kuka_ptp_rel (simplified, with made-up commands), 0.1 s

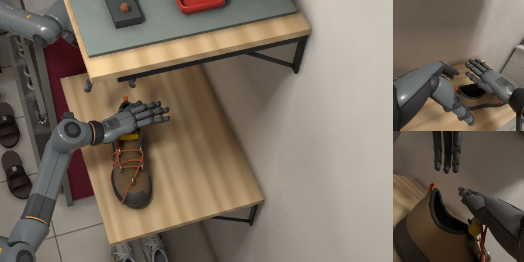R joints 28 21 -54 94 -30 -60 72, 628 9 96, 54 0 -84, 84 9 54, 28, tips 58 103 74, 33 143 96, 6 153 102, -22 144 97. L joints 35 64 -37 117 69 -50 57, 587 120 189, -11 -57 -81, -99 12 5, 96, tips 17 13 122, 29 -106 123, 6 -107 125, -18 -107 121. Torso joints 654. Camera 323 -1005 1558, 25 53 -81, 93 -36 5

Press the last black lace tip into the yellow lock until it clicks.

R: PTP_REL {A1 0.07, A2 -0.14, A3 -0.01, A4 -0.50, A5 -0.11, A6 0.28, A7 0.21}
R: GRIP(28.4)
L: PTP_REL {A1 0.06, A2 -0.06, A3 -0.04, A4 -0.11, A5 0.03, A6 -0.02, A7 -0.05}
